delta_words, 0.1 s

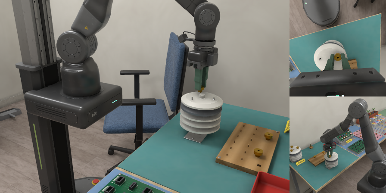R 187 318 853, 0 100 0, 66 0 75, 22. Base. Camera 480, 0 39 92, 100 0 0

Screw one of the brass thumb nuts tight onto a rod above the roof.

R down 2 away 1 cw 30 close 22 B500500500
